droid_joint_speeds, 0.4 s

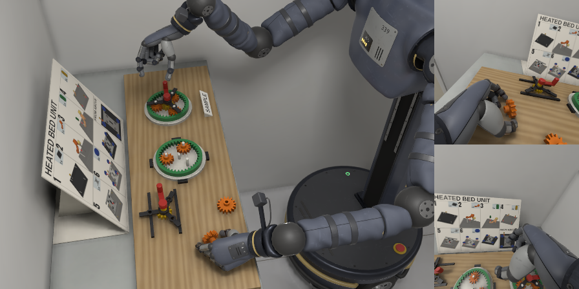R joints 58 3 -16 86 5 -98 58, 701 -125 261, 26 39 -89, 83 -55 0, 38, tips 15 10 124, 15 82 126, 6 44 74, -10 40 66, -21 39 59. L joints 37 39 -27 69 78 -44 21, 686 274 42, 15 -72 -68, -98 -20 0, 32, tips 15 -14 124, 15 -79 125, 6 -43 74, -10 -40 66, -21 -39 60. Torso joints 681. Camera 886 908 1096, -22 -64 -73, -94 34 -1

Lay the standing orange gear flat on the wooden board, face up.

[0.00, 0.00, 0.00, 0.00, 0.00, 0.00, 0.00, 0.61, 0.000, 0.000, 0.000, 0.000, 0.000, 0.000, 0.000, 0.000, 0.000, 0.000, 0.000, 0.000, 0.000, 0.000, 0.000, 0.00, 0.00, 0.00, 0.00, 0.00, 0.00, 0.00, 0.75, 0.000, -0.016, -0.001, 0.001, 0.017, 0.000, 0.000, 0.000, 0.000, 0.000, 0.000, 0.000, 0.000, 0.000, 0.000, 0.000]
